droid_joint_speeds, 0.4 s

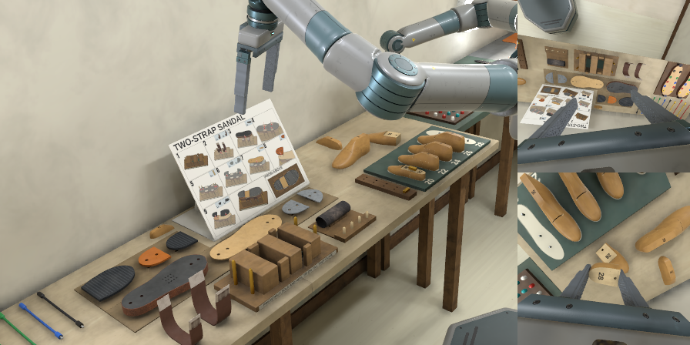R joints 76 62 -90 102 -100 79 -79, 571 -414 89, 1 -1 -100, 87 50 1, 62. L joints 115 60 -84 82 -85 108 -157, 623 500 490, 20 0 -98, 0 100 0, 128. Torso joints 749. Base. Camera -21 1701 1001, 42 -78 -46, -89 -44 -8

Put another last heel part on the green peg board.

[-0.22, 0.63, -0.01, 0.88, -0.23, -0.11, 1.38, 0.59, 0.00, 0.00, 0.00, -0.01, 0.00, 0.00, 0.00, 0.00, 0.000, 0.000, 0.000, 0.000]
